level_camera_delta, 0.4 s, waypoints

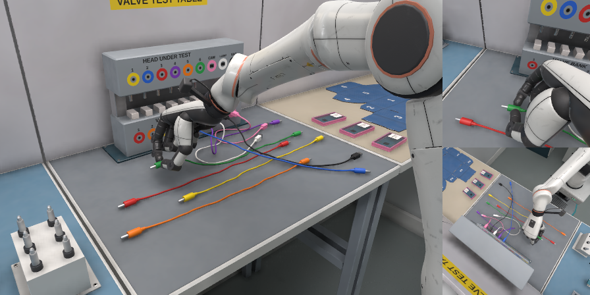R -135 416 717, -37 89 -26, -55 2 84, 0, tips 24 51 155, 26 79 157, 9 62 91, -14 58 81, -31 58 73. Base. Camera 1312, 1 45 89, 100 -1 0

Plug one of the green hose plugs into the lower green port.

R513480541505538486501t501509496i501492496m500502498r500503498l500501499 B500500500
